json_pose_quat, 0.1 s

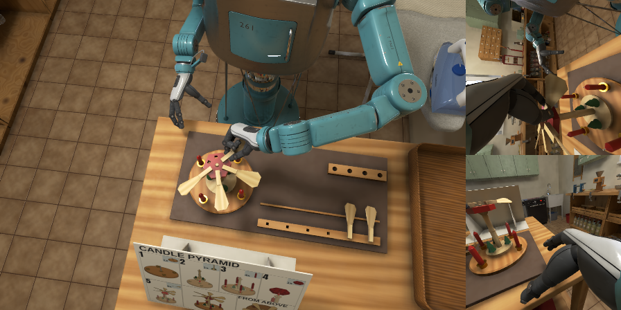R 367 -168 86, 46 59 -66, 81 -58 4, 96, tips 15 -12 123, 21 106 124, 4 106 125. L 517 -7 213, 45 -39 -80, 60 80 -5, 1, tips 15 -35 125, 16 -56 126, 7 -45 63. Base. Camera 793 92 1034, -32 -10 -94, -23 97 -3
{"right": {"position": [0.367, -0.168, 0.086], "rotation": [0.171, -0.807, -0.422, -0.376], "gripper": 0.096, "thumb": [0.015, -0.012, 0.123], "index": [0.021, 0.106, 0.124], "middle": [0.004, 0.106, 0.125]}, "left": {"position": [0.517, -0.007, 0.213], "rotation": [0.290, 0.295, 0.902, -0.121], "gripper": 0.001, "thumb": [0.015, -0.035, 0.125], "index": [0.016, -0.056, 0.126], "middle": [0.007, -0.045, 0.063]}, "base": [0.000, 0.000, 0.000]}

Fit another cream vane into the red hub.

{"left": {"position": [0.519, -0.006, 0.213], "rotation": [0.285, 0.329, 0.891, -0.131], "gripper": 0.000, "thumb": [0.017, -0.049, 0.120], "index": [0.018, -0.042, 0.121], "middle": [0.007, -0.045, 0.062]}}
